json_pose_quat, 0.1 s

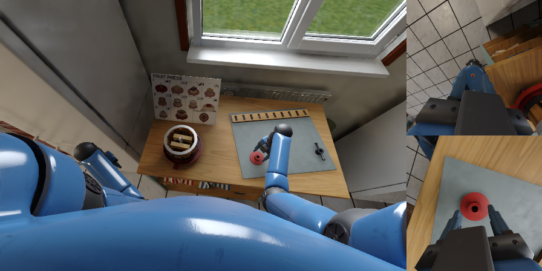R 463 -274 68, -13 16 -98, 77 64 0, 62. L 268 484 125, -1 0 -100, 82 -57 -1, 36. Base. Camera 95 8 910, 47 6 -88, 12 -99 0
{"right": {"position": [0.463, -0.274, 0.068], "rotation": [0.095, -0.423, -0.900, -0.045], "gripper": 0.062}, "left": {"position": [0.268, 0.484, 0.125], "rotation": [0.003, -0.887, -0.462, 0.004], "gripper": 0.036}, "base": [0.000, 0.000, 0.000]}

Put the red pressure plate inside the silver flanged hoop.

{"right": {"position": [0.463, -0.274, 0.060]}}
